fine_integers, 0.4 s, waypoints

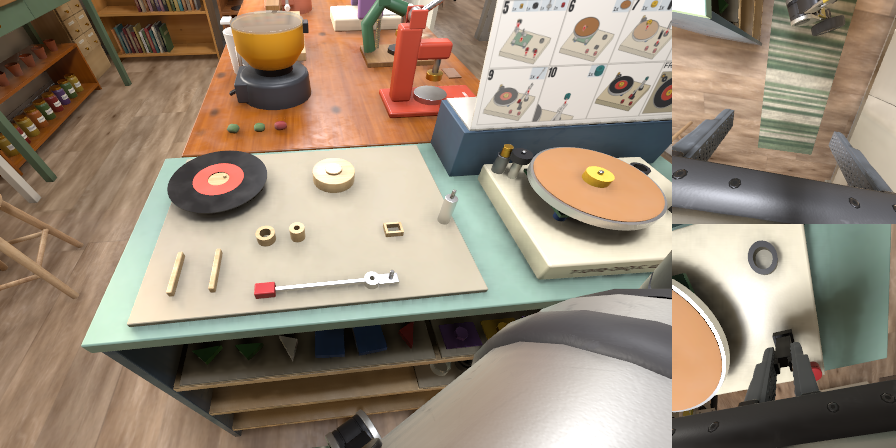R 105 -686 98, 0 0 -100, -46 -89 0, 17. L 291 349 211, 0 -1 -100, -87 50 0, 110. Base. Head -32 48. Camera 107 -42 390, 57 -36 -74, -53 -85 0
10486,-68636,9800,30506,-7460,38,1718,29054,34894,21064,15715,-27183,89,10982,0,0,0,-5580,8360

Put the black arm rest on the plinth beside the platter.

10479,-68643,8773,30503,-7460,47,3218,28975,34924,21077,15631,-27265,-11,10982,-1,-1,5,-5551,8363
